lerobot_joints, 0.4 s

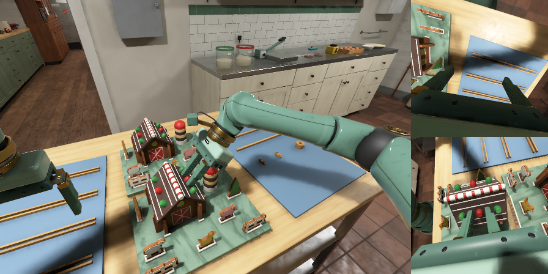R joints 83 54 -70 104 131 -80 -24, 502 -150 120, 1 64 -76, 100 0 1, 26. L joints 99 34 -72 107 145 -136 -56, 470 141 180, 0 1 -100, 0 100 1, 110. Torso joints 265. Base. Head -26 34. Camera 176 -39 478, 74 -36 -56, -44 -90 0
{"right_j1.pos": 82.6, "right_j2.pos": 53.6, "right_j3.pos": -70.3, "right_j4.pos": 103.8, "right_j5.pos": 131.2, "right_j6.pos": -79.9, "right_j7.pos": -23.6, "right_grip.pos": 23, "left_j1.pos": 99.1, "left_j2.pos": 34.3, "left_j3.pos": -72.3, "left_j4.pos": 106.6, "left_j5.pos": 144.6, "left_j6.pos": -136.0, "left_j7.pos": -56.4, "left_grip.pos": 100, "t1.pos": 264.9, "forward.pos": 0.0, "left.pos": 0.0, "turn_left.pos": 0.0, "pan.pos": -25.9, "tilt.pos": 34.3}

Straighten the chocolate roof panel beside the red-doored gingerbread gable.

{"right_j1.pos": 83.7, "right_j2.pos": 54.9, "right_j3.pos": -69.7, "right_j4.pos": 103.7, "right_j5.pos": 133.4, "right_j6.pos": -81.7, "right_j7.pos": -23.5, "right_grip.pos": 24, "left_j1.pos": 100.1, "left_j2.pos": 33.0, "left_j3.pos": -73.8, "left_j4.pos": 104.4, "left_j5.pos": 145.6, "left_j6.pos": -134.8, "left_j7.pos": -53.6, "left_grip.pos": 100, "t1.pos": 265.0, "forward.pos": 0.1, "left.pos": -0.2, "turn_left.pos": 0.0, "pan.pos": -25.7, "tilt.pos": 34.4}
